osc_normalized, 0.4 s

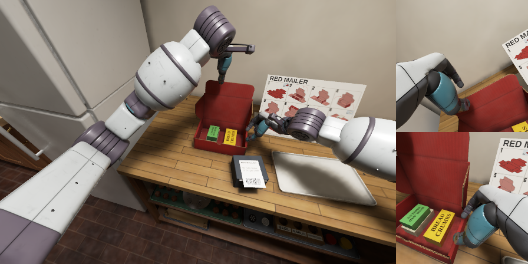R 685 -253 96, 13 47 -87, 97 -23 3, 27, tips 22 25 154, 22 90 155, 9 54 93. L 805 -121 318, 25 -7 -97, -93 26 -26, 19, tips 22 -30 153, 23 -85 155, 9 -54 93. Base. Head -2 44. Camera 194 -2 593, 71 -2 -70, -3 -100 0

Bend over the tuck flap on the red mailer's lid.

[0.003, 0.003, -0.067, -0.036, 0.017, 0.001, 0.55, 0.000, 0.000, 0.000, -0.001, 0.005, -0.006, 0.000, 0.000, 0.000, 0.000, 0.000, 0.000, 0.000, 0.000, 0.000, 0.68, 0.000, 0.000, 0.000, 0.000, 0.000, 0.000, 0.000, 0.000, 0.000, 0.000, 0.000, 0.000, 0.000, 0.000]
